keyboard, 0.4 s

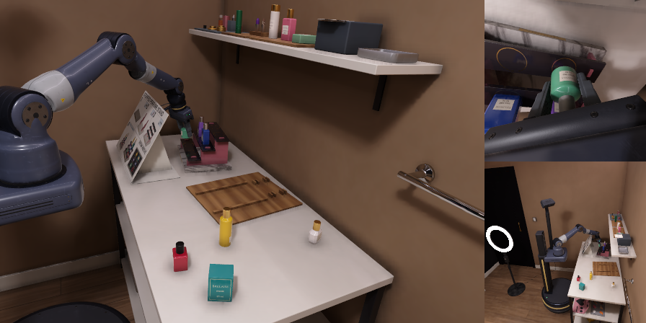R -222 489 1428, 20 96 22, -73 0 68, 41. Base. Camera 605, 3 40 92, 100 -7 0

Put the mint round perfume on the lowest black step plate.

> a1 f12 w8 x10
